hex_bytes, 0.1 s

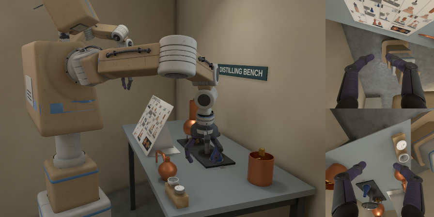R 139 360 833, 1 98 18, -100 -1 8, 66, tips 0 -41 146, 0 41 147. L -208 174 1438, 0 100 0, 55 0 -83, 26, tips 0 22 146, 0 -21 147. Base. Camera 525, 0 21 98, 100 1 0

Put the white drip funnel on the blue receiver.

7F38268087FD80C7F2796800800800800800800800800800800800800CAD800800800800800800800800800
